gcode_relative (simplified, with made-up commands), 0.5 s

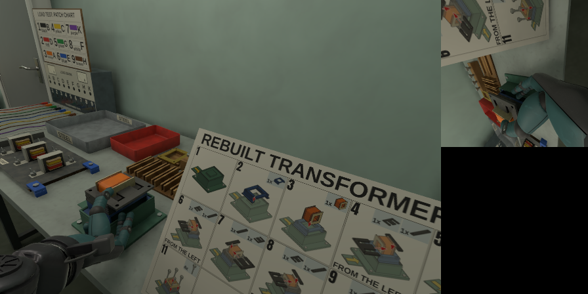R 612 -231 100, 76 62 18, 31 -11 -95, 58, tips 15 12 122, 24 87 123, 7 84 123, -9 31 78, -18 32 69. Base. Camera 416 -563 402, 79 45 -42, 53 -84 8

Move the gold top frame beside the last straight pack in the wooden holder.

G91 G1 X-5.6 Y-6.6 Z0.3 A-0.3 B0.0 C0.2 S60.2
M100 (index) 0.0 -2.1 -0.3
